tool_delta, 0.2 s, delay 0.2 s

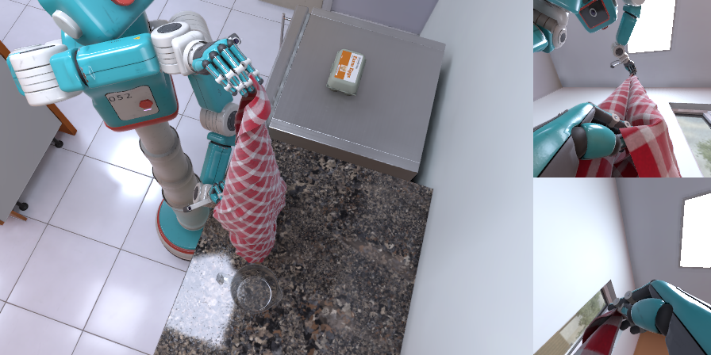R -4 456 302, 71 12 -70, 10 -99 -7, 0, tips 9 39 79, 16 33 83, 3 28 82, -8 28 81, -18 30 72. L -64 890 275, 44 -48 -76, -9 82 -57, 0, tips 10 -26 83, 15 -33 83, 2 -30 84, -8 -29 80, -17 -30 72. Camera 2122, 2 93 36, 100 -3 0

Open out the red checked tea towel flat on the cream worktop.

R500500500t507527475i494477484m502489493r500500500l500501500 L500500500t507461470i496523485m503513491r500499500l500500500
